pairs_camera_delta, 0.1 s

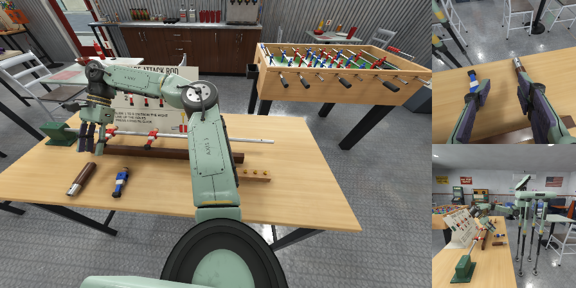R -418 15 486, -20 98 6, -95 -21 21, 48. Base. Camera 493, 0 -68 -74

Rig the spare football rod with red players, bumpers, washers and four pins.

position x=-51 y=+19 z=+0 rotation rx=+2.0 ry=-6.1 rz=-7.3 | base forward=+0 left=+0 turn_left=+0.0
